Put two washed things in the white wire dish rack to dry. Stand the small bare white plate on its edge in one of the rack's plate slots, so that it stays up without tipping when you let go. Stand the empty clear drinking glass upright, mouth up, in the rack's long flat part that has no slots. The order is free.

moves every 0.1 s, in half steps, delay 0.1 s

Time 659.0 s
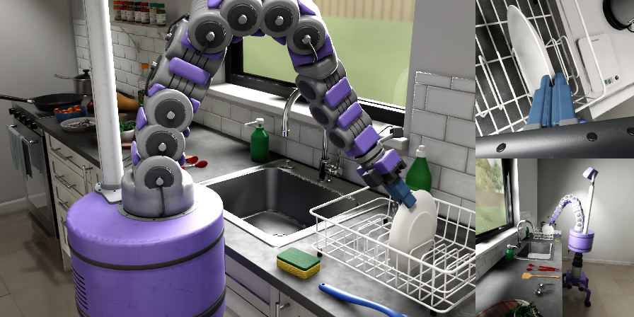C519 R594626524562576483539451422004e530525519

hold
hold
R498498502500500500534
hold
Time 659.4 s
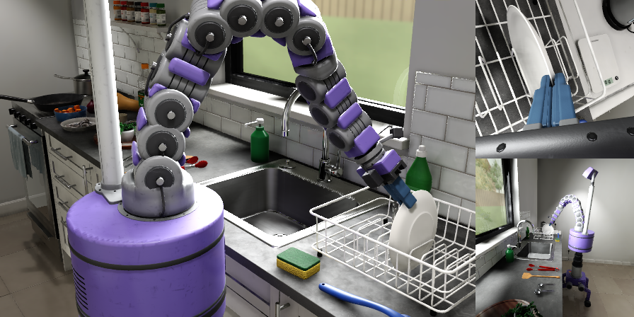C519 R595626524562576483539451422010e530525519

hold
hold
hold
hold
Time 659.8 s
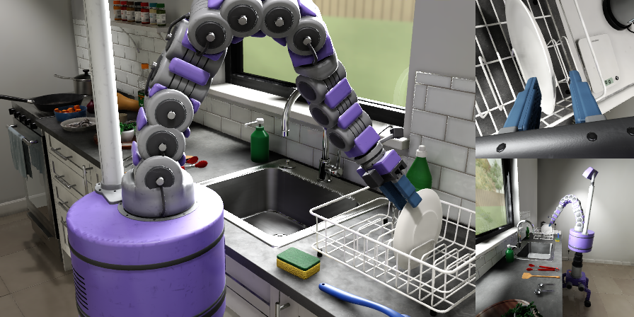C519 R595626524562576483539451422038e530525519

R496496500500500500512
R490490503500500502500
R479482506500500504529
R463466510
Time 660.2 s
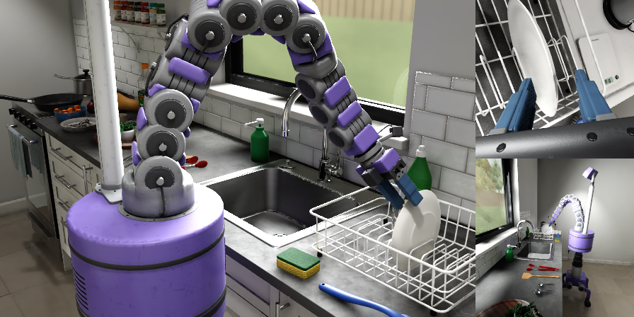C519 R594625524562577483540451422054e530524519

R448450510500500500524
R433446506
R423446503500500500514e427452503
R434460500e439464501
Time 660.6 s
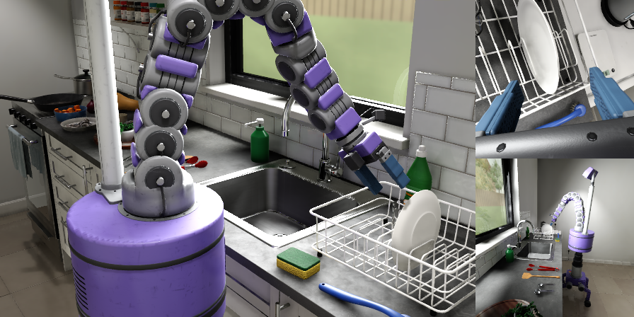C519 R582615526562577484540451422087e519515522

R460474499e463478504
R476484499
R478486499
R478486501e476484535
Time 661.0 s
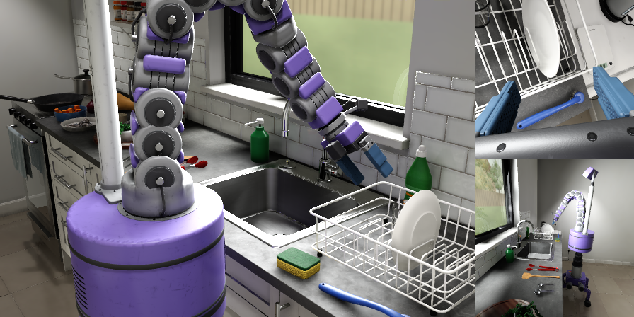C519 R573610526561577484540451423091e509509522

R478488501e469482575
R482490500e473490575
Re484496546
hold
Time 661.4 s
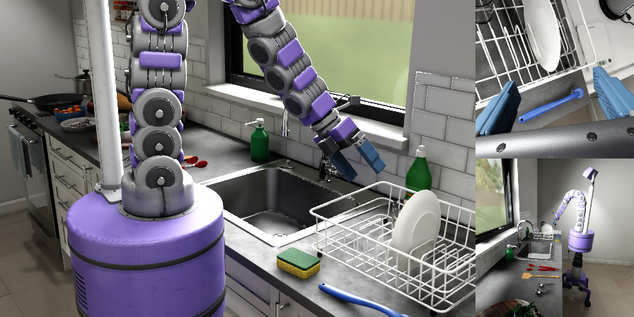C519 R569608527561577483540451423091e502506535

R496496498500502502503
R484492496500502504500e484494516
R478486497500502504500
R484488496
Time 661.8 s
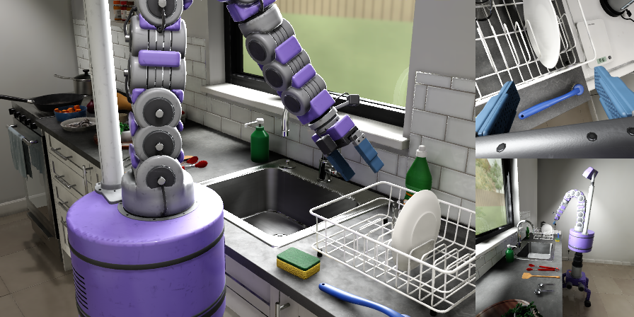C519 R567607526559578482540452422094e500506537

hold
hold
hold
hold
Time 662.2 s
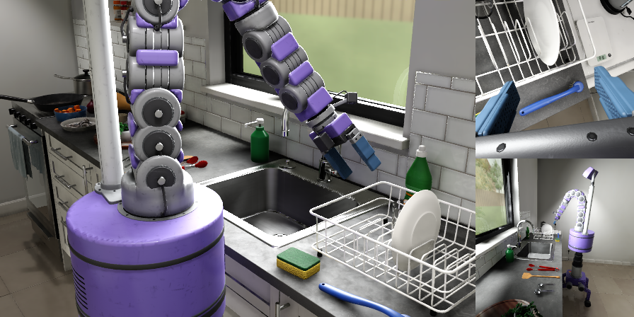C519 R566606526559579482540452422094e498505540

hold
hold
hold
hold
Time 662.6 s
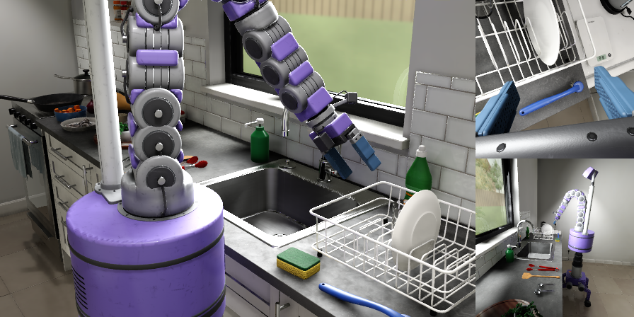C519 R566606526559579482540452422094e498505540

hold
hold
hold
hold
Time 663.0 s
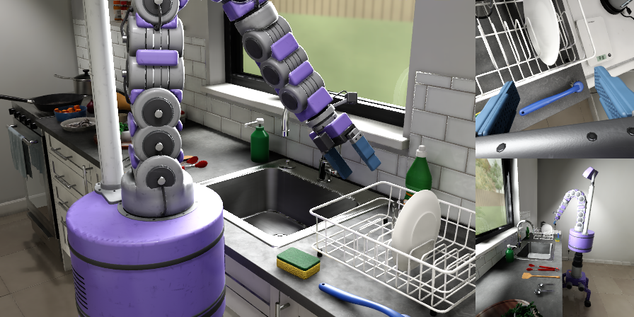C519 R566606526559579482540452422094e498505540

done
